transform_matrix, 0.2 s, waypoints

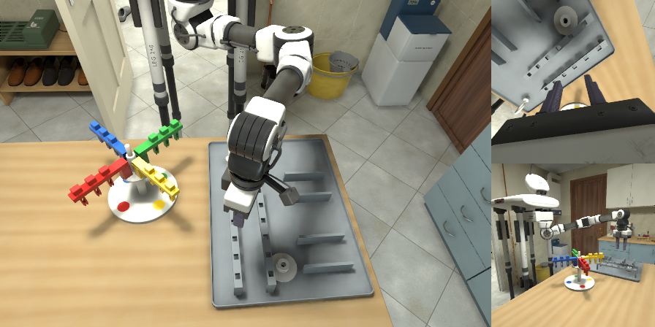R 830 95 192, 0 -2 -100, 90 -44 1, 43. Base. Camera 1158 36 761, -62 11 -78, 10 99 5
matrix: 0.439 0.898 0.000 0.830 0.898 -0.439 -0.016 0.095 -0.014 0.007 -1.000 0.192; gripper: 0.043
base: 0.000 0.000 0.000

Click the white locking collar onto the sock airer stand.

matrix: 0.233 0.972 0.006 0.873 0.972 -0.233 -0.002 0.174 -0.001 0.006 -1.000 0.143
